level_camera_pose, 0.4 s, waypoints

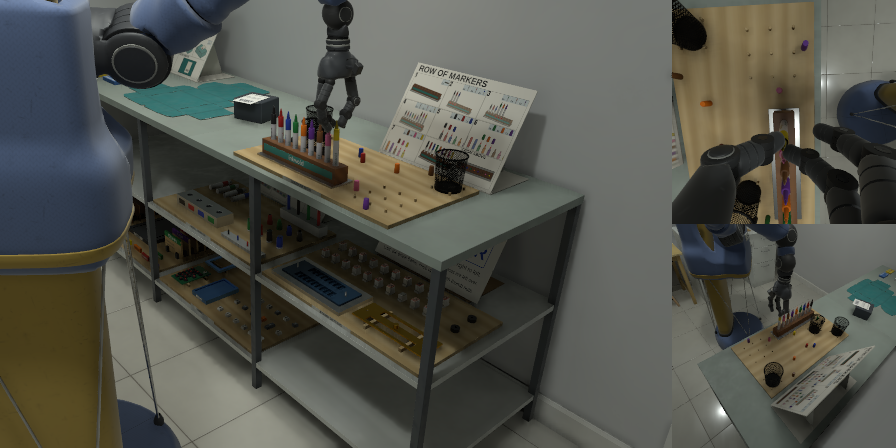R 28 475 1617, 5 100 -4, -80 2 -60, 15, tips 0 -10 177, 15 45 178, -15 9 177. Base. Camera 1462, 2 43 90, 100 -4 0
R507619654505600496420502440015t500500500i500500500m500500500 B500500500

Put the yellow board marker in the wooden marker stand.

R507625654505600496420502440000t500502499m500495498
